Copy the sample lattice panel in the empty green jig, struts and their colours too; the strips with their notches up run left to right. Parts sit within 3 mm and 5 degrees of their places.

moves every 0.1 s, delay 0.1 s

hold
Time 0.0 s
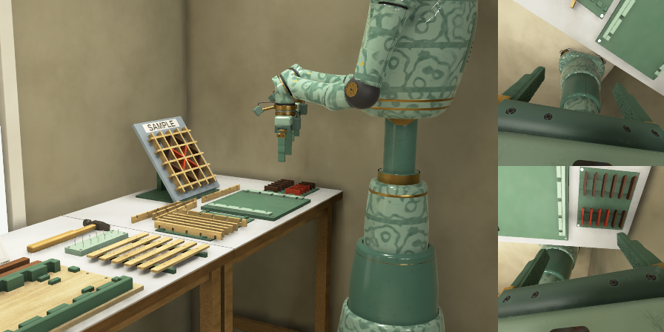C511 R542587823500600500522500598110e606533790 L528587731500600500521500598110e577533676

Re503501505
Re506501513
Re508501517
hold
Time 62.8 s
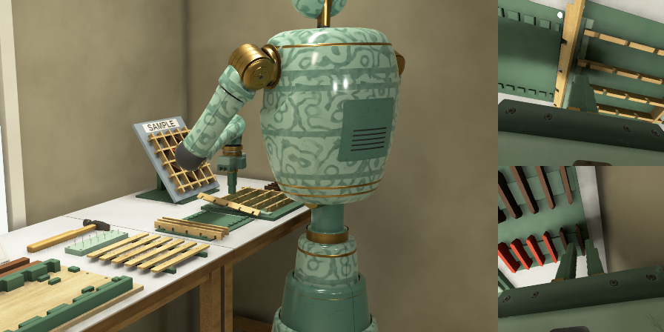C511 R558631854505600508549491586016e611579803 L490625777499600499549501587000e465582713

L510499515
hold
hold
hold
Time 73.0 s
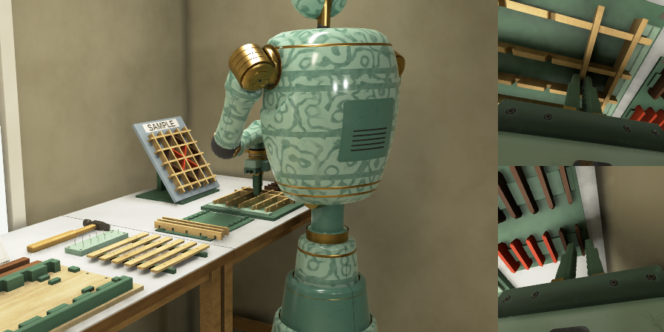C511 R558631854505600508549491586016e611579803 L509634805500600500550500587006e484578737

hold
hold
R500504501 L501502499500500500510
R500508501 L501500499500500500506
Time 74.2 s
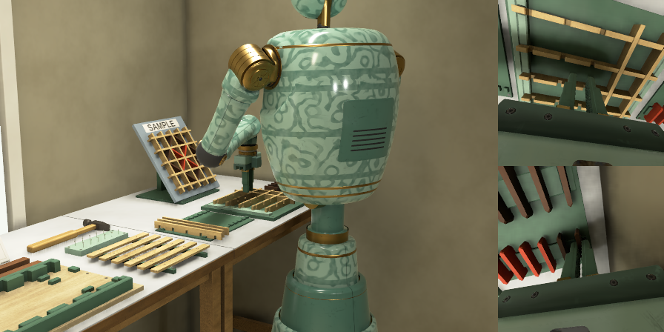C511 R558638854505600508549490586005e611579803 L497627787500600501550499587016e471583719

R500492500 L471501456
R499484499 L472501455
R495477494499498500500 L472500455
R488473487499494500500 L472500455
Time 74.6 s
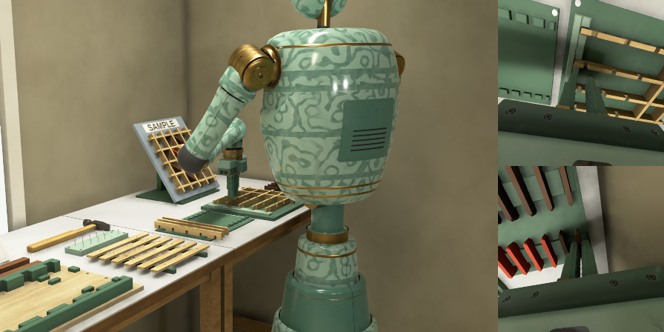C511 R557632853505600508548491587005e611579803 L485627768500600501550499587016e459582700

R476479476498488500500 L471501455
R466488467498484500500 L471501455e483485452
R462495463498482501500 L471500456
R462498462497481501500 L472500456
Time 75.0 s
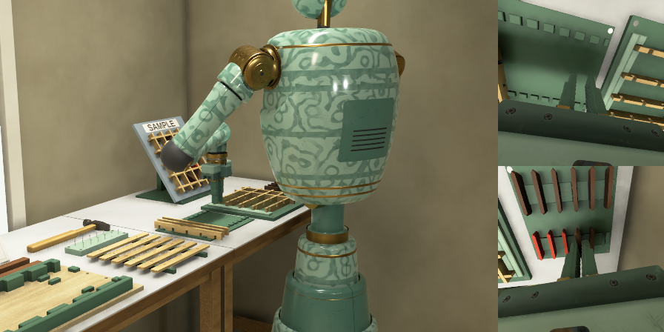C511 R544625841502600507529493596005e606581801 L472628749500600501550499587016e451575679

R462499463497481501500 L472500456
R462499464497482501500 L472500457
R463500463497482500500 L473501458
R463500463498481500500 L476503462
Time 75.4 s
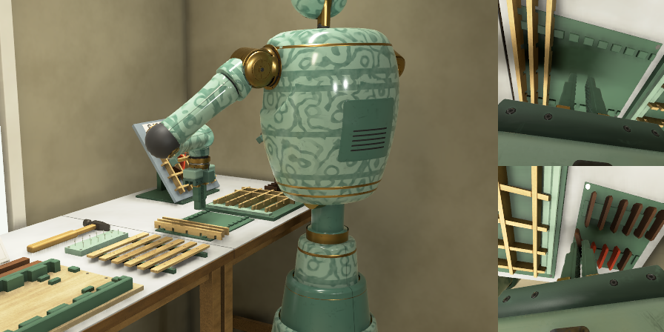C511 R528625825501600503501497600005e595582798 L460628730500600501550500587016e445560660

R464500463498482500500 L482506471
R467502466498484500500 L489508482
R476506476498488501500 L495506492
R486509487499493501500
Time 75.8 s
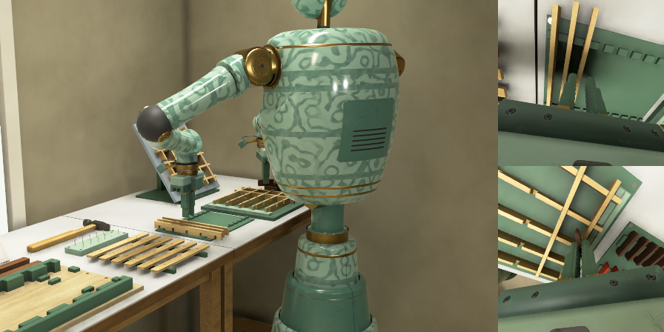C511 R514626811501600501477500597005e584581795 L454631721500600500550500586016e443551654

R494507494499497500500 L500500500
hold
R500500499
hold
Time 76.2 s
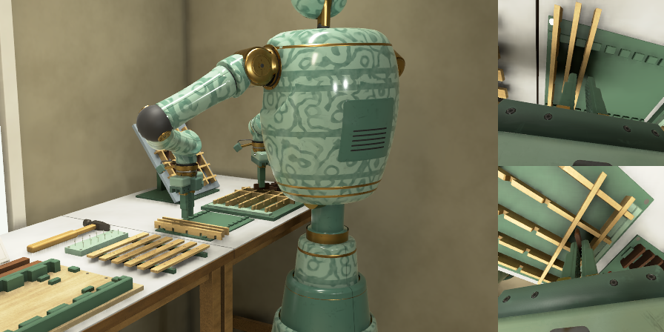C511 R512628809501600500474500597005e583581794 L454631721500600500550500586016e443551654

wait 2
R501501501
R501504501
R500507500500500501500
R500509500
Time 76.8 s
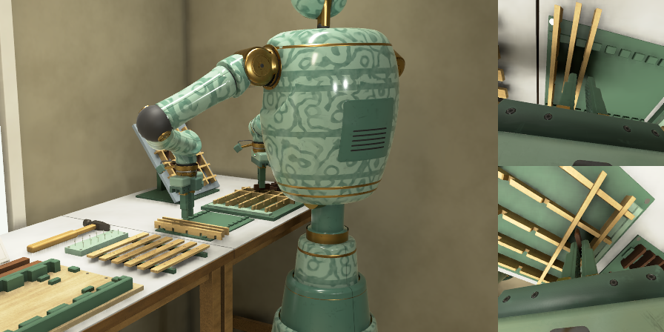C511 R513630810500600500474501597005e583582794 L454631721500600500550500587016e443551654

R501511500
R500511500
R500509500501499500500
R500506500
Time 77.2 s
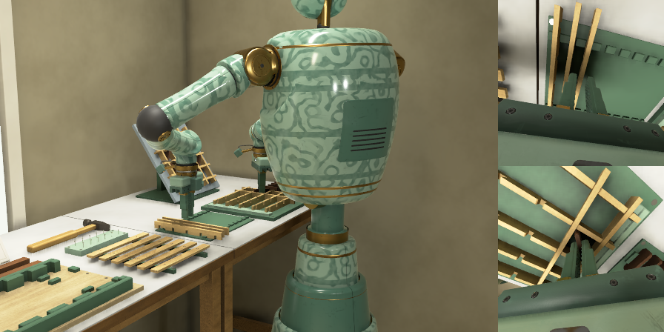C511 R513635810500600500474500597005e583582793 L454631721500600500550500587016e443551654

R500503500500500500500
hold
hold
R500499500500500500510 L500503500
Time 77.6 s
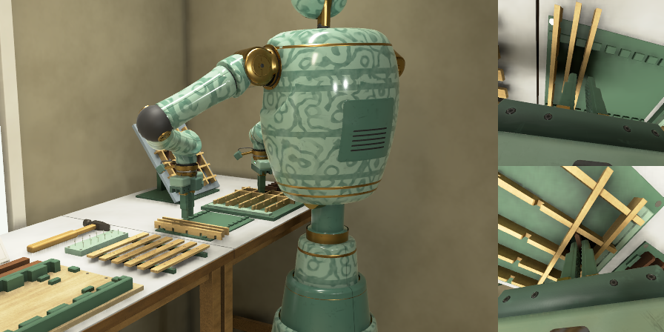C511 R513636810500600500474500597005e583582793 L454631721500600500550500587016e443551654

R500497500500500500507 L500508500500499501500
R501492500 L501511500e507511499
R501485501 L501511500e508511499
R503479506501503500500e500499501 L500509500
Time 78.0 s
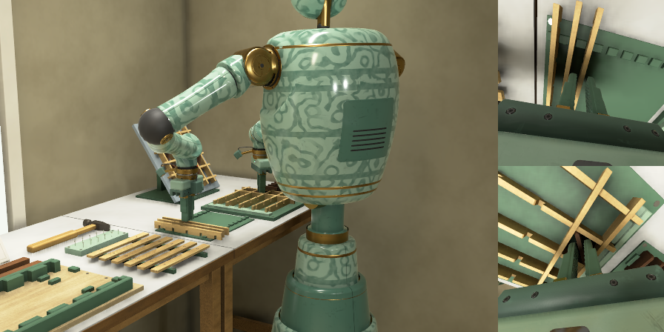C511 R513633810500600500474500597012e584582793 L454634722499600500549500587016e445555654

R507478514501506500504 L500506500501500500484
R513487528501511500500 L500503500
R519495541502516500500 L500502500500500500500
R522500546502519500500 L500501500
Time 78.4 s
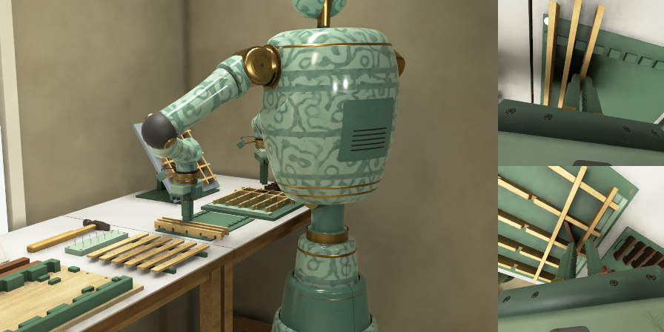C511 R517626819500600502486498599016e586580797 L454636721499600501549500587006e446556654

R522500547502519500500 L500499500
R521499547503519500500 L501494500
R522499547503519499500 L501486501
R523499547503519499500 L504477506
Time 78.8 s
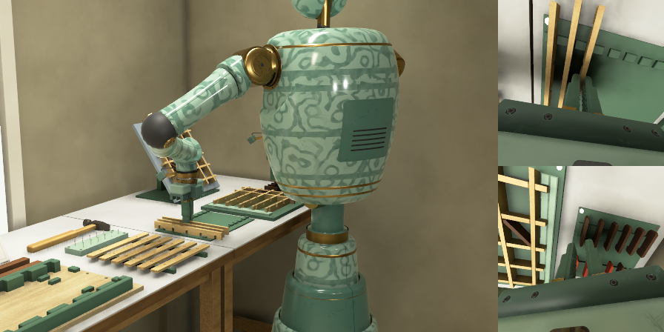C511 R526626839501600505515495599016e590576804 L455635721499600501549500587006e445554654

R523500546503518500500 L509473514
R522502545502517500500 L518479527
R520505541502516499500 L526489538
R514510530502512499500 L529495545
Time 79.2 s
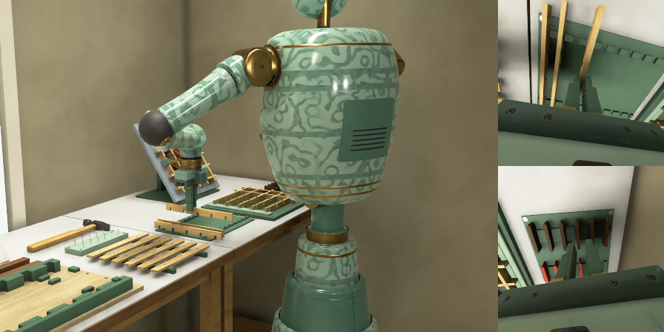C511 R536627859504600507541492591016e590570810 L460626730499600501549500587006e445561662

R508512518502507500500 L529498545
R504508508501503500500 L530499545
R501503501501501500500 L530499545
L530499544
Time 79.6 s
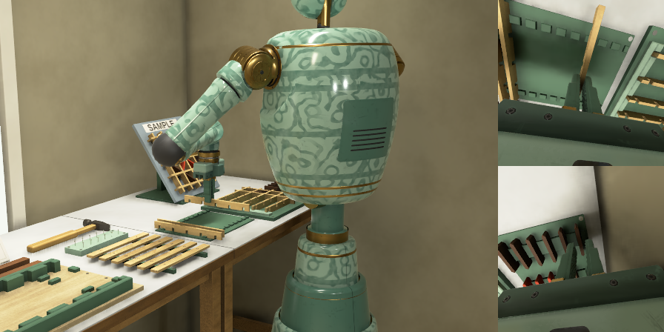C511 R539631866505600508550491586016e588568811 L473625750499600500549500587006e451575684

L530499544e521518549
R500499500 L530499544e523514548
L530499544e524509547
L529499544e525505546
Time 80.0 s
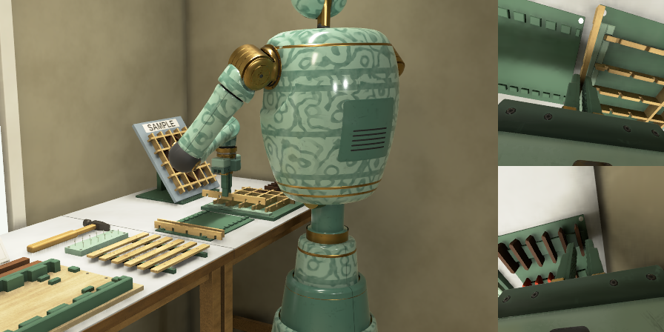C511 R539631866505600508549490586016e588569811 L486625769499600500549500587006e461581705

L529500544e526502544
L529501542e527500541
L526502539
L519506528
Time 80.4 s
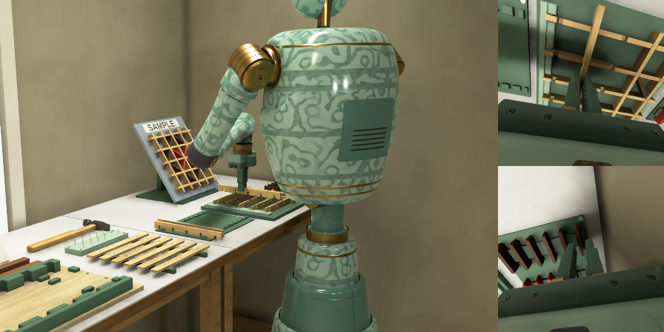C511 R539631866505600508549490586016e588569811 L497625786499600500549501587006e469582720

L511509516
L504507506
hold
hold
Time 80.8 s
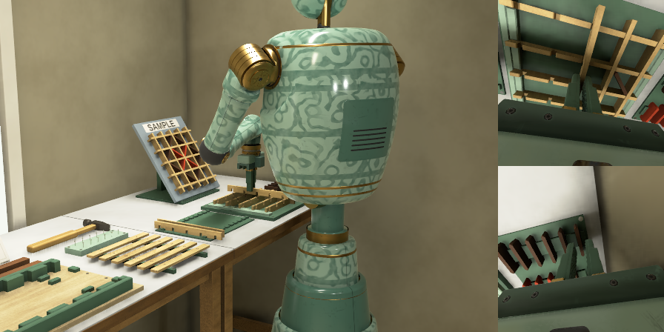C511 R539631866505600508549490586016e588569811 L502628794499600500549500587006e476581727

hold
L501502500
L501504500500501499500
L500506499
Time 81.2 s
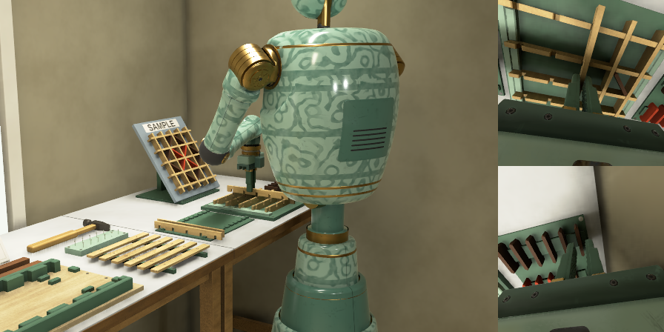C511 R539631866505600508549490586016e588569811 L503629795500600500549500587006e476581727

L499508499
L500511499
L501512499
L501509500
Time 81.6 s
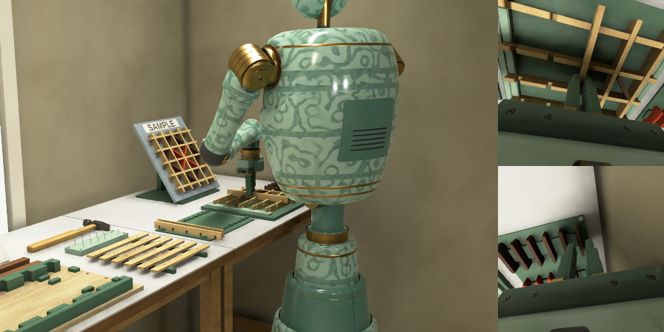C511 R539631866505600508549490586016e588569811 L502633794500600500550500587006e477582726

L500506500500500500500
L500503500
hold
hold
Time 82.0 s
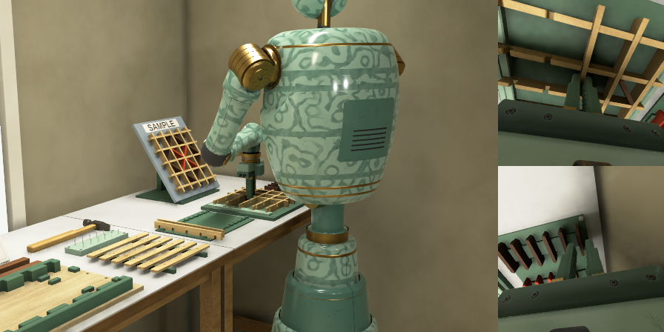C511 R539631866505600508549490586016e588569811 L503635794500600501550500587006e477582726

R500504500 L500501499499500500510
R500508499 L500500499499500500506
R500511499 L500494499500500499500
R500512499 L500486499
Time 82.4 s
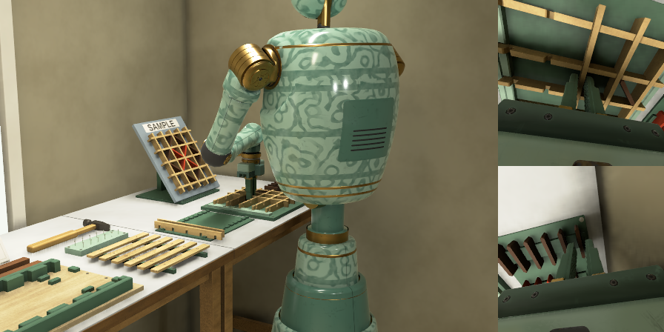C511 R539634865505600508549490586016e588569811 L503635794500600500550500587012e477582727

R500509500 L497480496
R500506500500500500484 L493478490500500500504
R500503500 L484485476
L477495463
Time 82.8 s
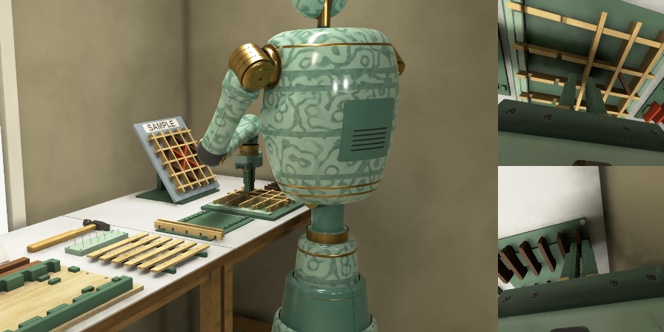C511 R539637866505600508549491586005e586568811 L499626789501600501550499587016e472582722

L472500457
R500499500 L472501456
R500493500 L472500456e477498455
R500486498 L472500456e480495454
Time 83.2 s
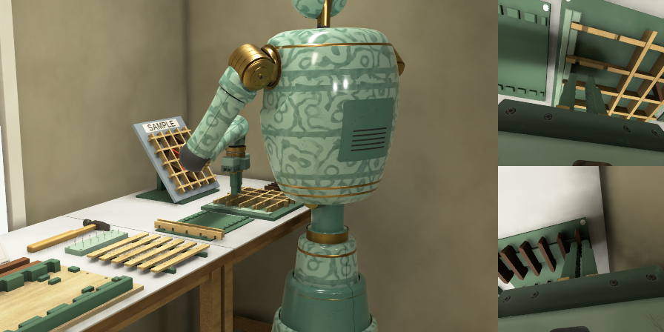C511 R539636866505600508549490586005e587569811 L487626771501600501550499587016e461582703

R497478493500498500500 L472500456
R491473487499495500500 L472500455
R482479475498491500500 L472500456
R473488463498487500500 L472501456
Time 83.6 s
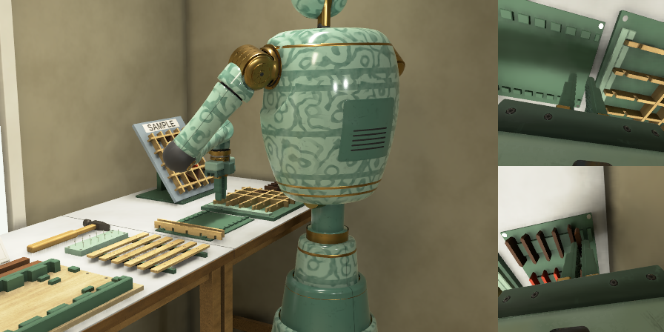C511 R535627860504600508543491590005e589571809 L475626752500600501550499587016e452576683

R469494457498484500500 L471501456
R469498456498484500500 L472500457e487471455
R469500456497484501500 L472499457e488465456
R469500456497484501500 L473500456
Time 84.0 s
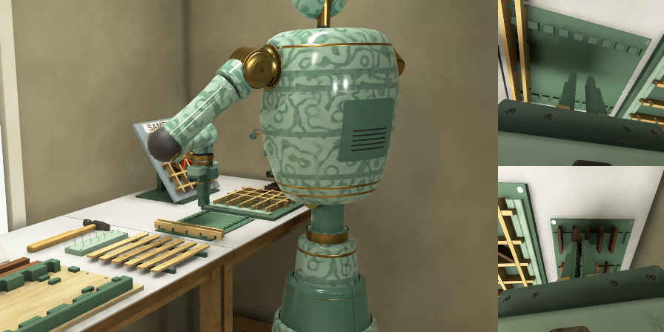C511 R521625841502600506521494598005e584575803 L463626733500600501550499587016e446563662

R470499457498484500500 L474503459
R470500456498484500500 L476506463
R469500457498484500500 L482509473
R470500458497485500500 L490511484500500501500
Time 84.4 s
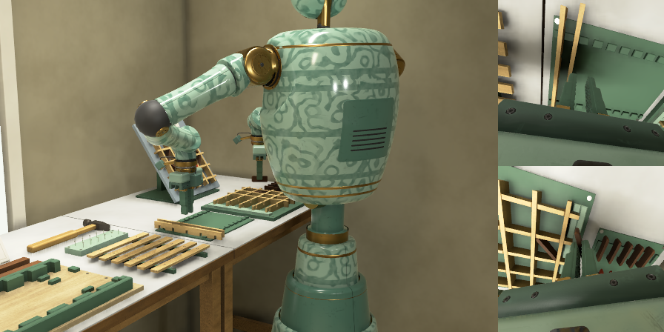C511 R508625822501600503496497600005e576576796 L453628718500600501550499586016e441545652

R471500459497485500500 L496508493
R473502461498486500500
R481506472499490500500
R489509484499494501500
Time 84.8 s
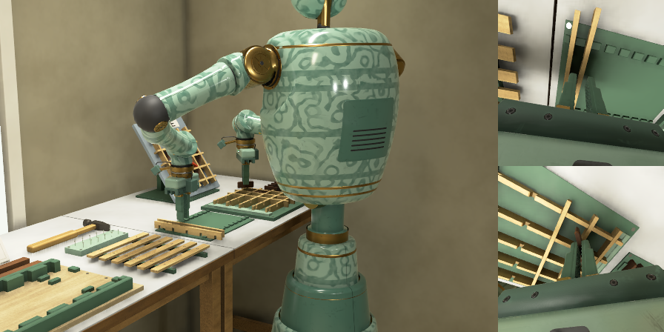C511 R497627806501600501477500597005e567575790 L451631716499600501550500586016e441544651

R496506494
R499502498
R500500500500500500500
L500500499
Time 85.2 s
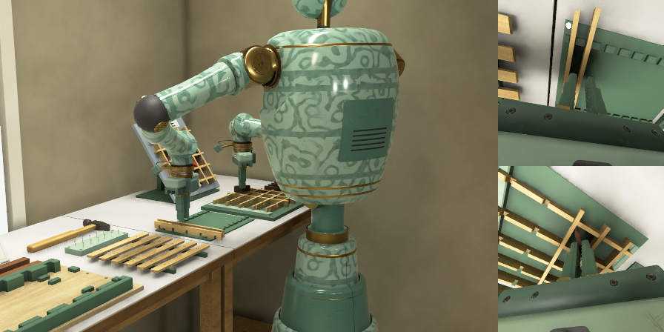C511 R495628805500600500475500597005e566575790 L452630716499600501550500586016e441544651

hold
R501500500
R501502500
R501504500
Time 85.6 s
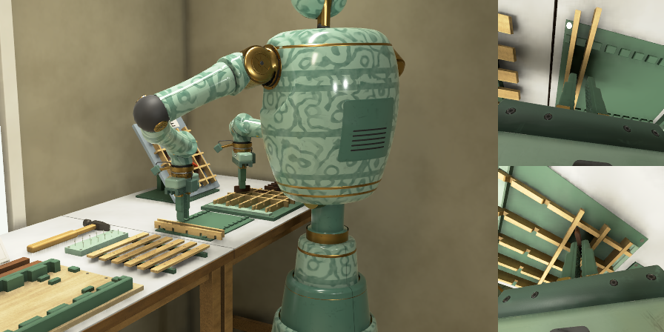C511 R496629805500600500475500597005e566575790 L452631716499600501550500586016e441544651

R501507500
R501509500
R500511500
R500511500
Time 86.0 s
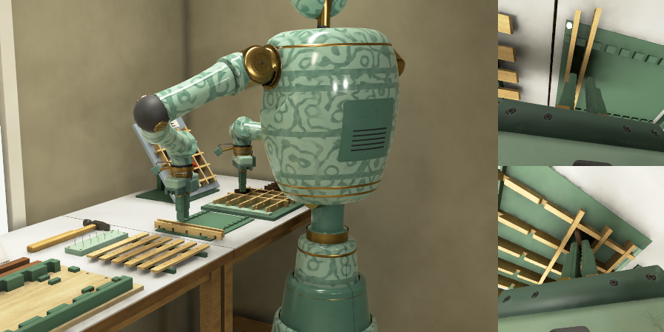C511 R496633805501600500475500597005e566576789 L452631716499600501550500586016e441544651

R500509500
R500506499
hold
R500504499
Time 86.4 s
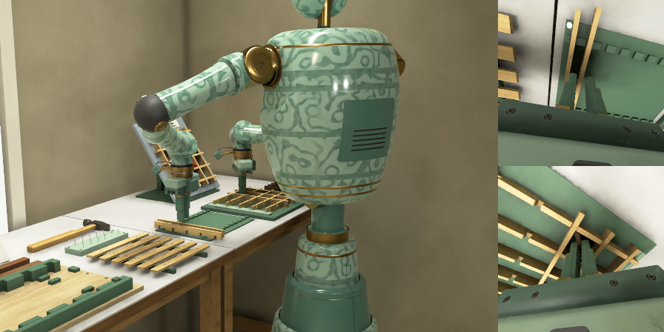C511 R496635805500600500475500597005e566575789 L452631716499600501550500586016e442544651

hold
hold
R500503499500500500510 L499504501
R500501499500500500507 L499508502
R500494500 L500511501
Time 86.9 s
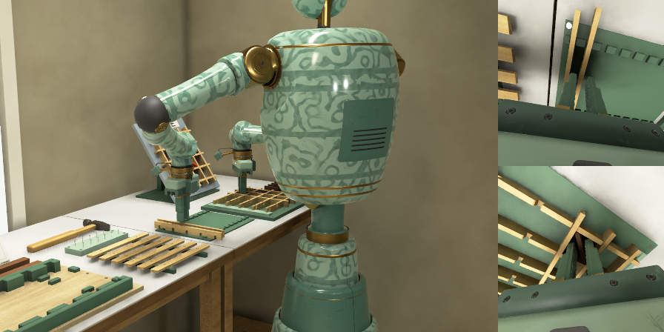C511 R496635805501600500475500597014e566575789 L451632716499600501550500586016e442545651

R502486501 L501512500
R506480503500502500500 L501510499
R512477508500505500504 L500506500500499500484
R524485518500509500500 L500503500
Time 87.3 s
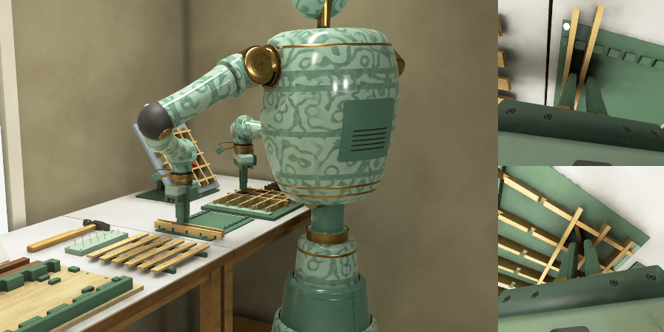C511 R498627806500600500478500598015e569577790 L451637716499600500550500587012e444550651

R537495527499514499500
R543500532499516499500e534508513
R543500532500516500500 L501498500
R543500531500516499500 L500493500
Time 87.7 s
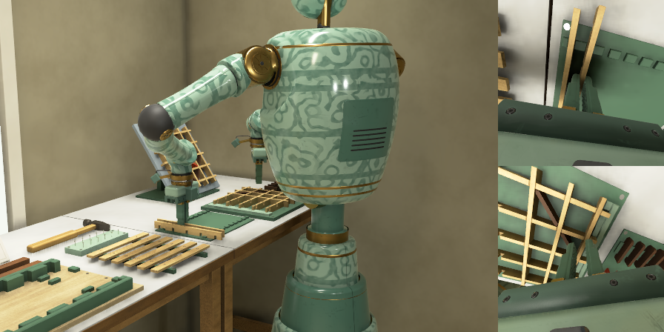C511 R515626819500600500500500600016e583580795 L451637716499600500549500587006e444550651

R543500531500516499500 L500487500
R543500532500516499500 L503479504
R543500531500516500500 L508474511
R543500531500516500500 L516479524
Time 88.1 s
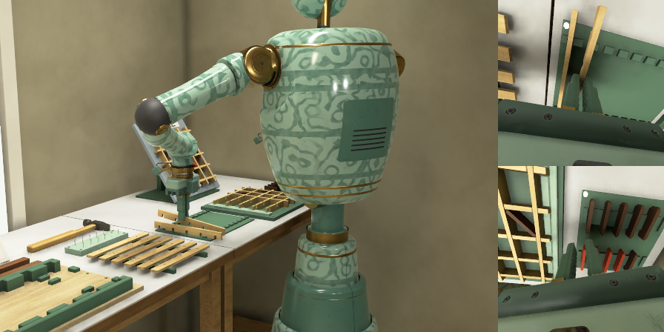C511 R533626833500600500524500597016e597581799 L453628718499600501549500587007e442546652

R542500531500516499500 L524487535
R540503530500515499500 L527493541
R538506528500514500500 L528497543
R527510520500510500500 L528499543
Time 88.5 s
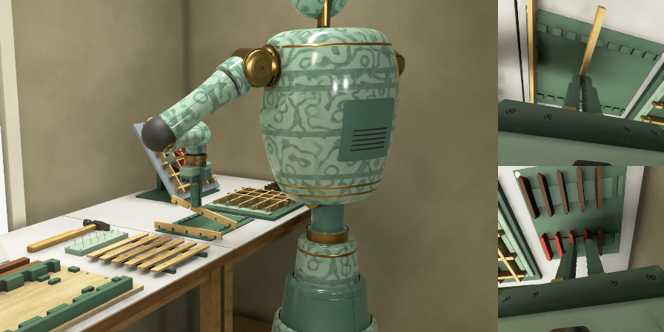C511 R551628846501600499546500589016e608580802 L464625735499600500549500587006e446564665

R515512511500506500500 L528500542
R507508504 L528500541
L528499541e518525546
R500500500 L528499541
